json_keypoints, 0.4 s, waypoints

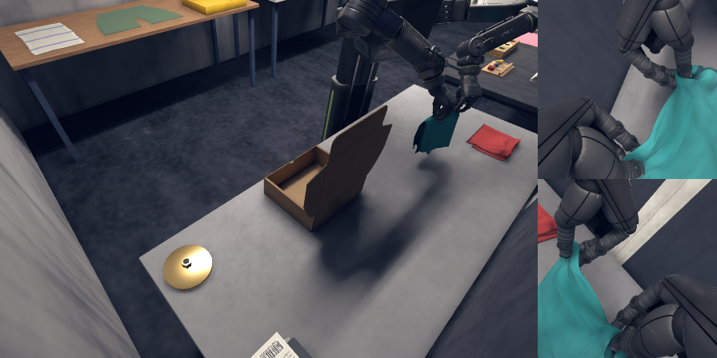R 446 -24 214, 1 0 -100, 84 54 1, 0, tips 13 33 105, 21 45 106, 6 47 106, -8 36 47, -18 35 42. L 432 77 213, 0 0 -100, -95 30 0, 0, tips 12 -29 105, 20 -42 106, 2 -40 105, -8 -36 47, -18 -35 43. Base. Camera 1104 -864 796, -66 22 -71, 31 95 1
{"right": {"points": [445.0, -23.8, 334.0, 437.3, -29.1, 213.9, 454.3, -18.1, 214.1], "thumb": [13.3, 33.2, 105.4], "index": [21.2, 45.5, 105.8], "middle": [5.6, 46.6, 106.4], "ring": [-8.2, 35.8, 46.7], "little": [-18.2, 34.8, 42.4]}, "left": {"points": [431.9, 76.8, 333.0, 422.7, 79.9, 213.0, 441.8, 73.9, 213.0], "thumb": [11.6, -29.1, 104.7], "index": [19.5, -42.3, 105.6], "middle": [1.8, -40.2, 105.4], "ring": [-8.3, -35.8, 47.1], "little": [-18.4, -35.0, 43.0]}, "base": [0.0, 0.0, 0.000]}

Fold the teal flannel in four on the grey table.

{"right": {"points": [445.5, -23.7, 333.5, 437.7, -28.9, 213.5, 454.5, -18.1, 213.6], "thumb": [14.5, 52.1, 97.8], "index": [18.5, 36.9, 102.4], "middle": [4.6, 36.1, 101.4], "ring": [-9.1, 35.6, 46.8], "little": [-17.7, 34.0, 43.0]}, "left": {"points": [432.2, 77.4, 332.4, 422.8, 80.7, 212.4, 441.9, 74.8, 212.4], "thumb": [14.5, -47.1, 98.3], "index": [17.1, -32.8, 101.6], "middle": [4.7, -33.7, 100.9], "ring": [-8.4, -35.9, 46.8], "little": [-17.9, -34.2, 43.7]}, "base": [-0.1, 0.1, 0.000]}
